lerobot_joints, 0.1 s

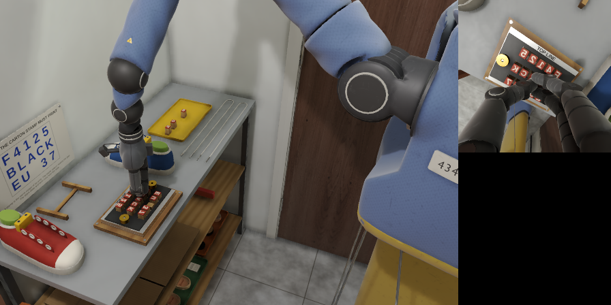R joints 4 127 -52 124 -33 9 -114, 332 -735 901, 0 0 -100, -72 -69 0, 0, tips 0 -6 175, 15 3 176, -15 3 176. Torso joints 687. Base. Camera 856 -39 1670, -64 -47 -60, -61 80 2
{"j1.pos": 3.7, "j2.pos": 126.9, "j3.pos": -52.3, "j4.pos": 124.0, "j5.pos": -33.1, "j6.pos": 8.8, "j7.pos": -114.0, "grip.pos": 0, "thumb_x.pos": 0.0, "thumb_y.pos": -6.0, "thumb_z.pos": 175.5, "index_x.pos": 15.2, "index_y.pos": 3.0, "index_z.pos": 176.2, "middle_x.pos": -15.2, "middle_y.pos": 3.2, "middle_z.pos": 176.4, "t1.pos": 687.3, "forward.pos": 0.0, "left.pos": 0.0, "turn_left.pos": 0.0}

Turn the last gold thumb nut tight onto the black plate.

{"j1.pos": 3.1, "j2.pos": 129.3, "j3.pos": -56.8, "j4.pos": 125.1, "j5.pos": -28.4, "j6.pos": 8.8, "j7.pos": -137.9, "grip.pos": 0, "thumb_x.pos": 0.0, "thumb_y.pos": -6.6, "thumb_z.pos": 175.0, "index_x.pos": 15.2, "index_y.pos": 5.9, "index_z.pos": 177.2, "middle_x.pos": -15.2, "middle_y.pos": 5.7, "middle_z.pos": 177.4, "t1.pos": 686.8, "forward.pos": 0.0, "left.pos": 0.0, "turn_left.pos": 0.0}
